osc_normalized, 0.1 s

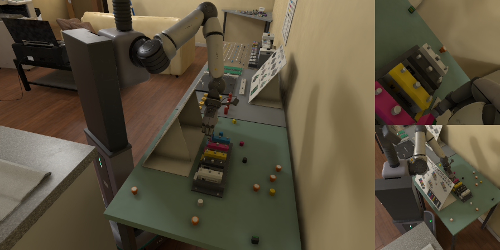R 148 -398 922, -2 1 -100, -88 -47 1, 6, tips 13 25 104, 13 50 105, 6 38 53, -8 36 47. Base. Camera -425 -857 1465, 58 60 -56, 73 -69 2

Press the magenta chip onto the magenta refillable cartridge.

[0.002, -0.005, -0.010, -0.012, -0.004, 0.011, 1.00, 0.000, 0.000, 0.000, 0.000, 0.000, 0.000, 0.000, 0.000, 0.000, 0.000, 0.000, 0.000, 0.000, 0.000, 0.000]
